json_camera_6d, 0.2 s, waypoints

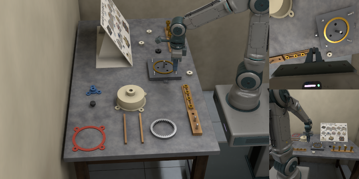R 193 -106 1727, 0 76 65, 8 -65 76, 8. Base. Camera 1161, 0 -75 -66
{"arm": {"position": [0.193, -0.106, 1.727], "rotation": [-0.997, -0.051, 0.065, 0.083, -0.650, 0.755], "gripper": 0.008}, "base": [0.000, 0.000, 0.000]}

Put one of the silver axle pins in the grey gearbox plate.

{"arm": {"position": [0.177, -0.138, 1.772], "rotation": [-0.976, -0.143, 0.162, 0.216, -0.647, 0.732], "gripper": 0.000}, "base": [0.000, 0.000, 0.000]}
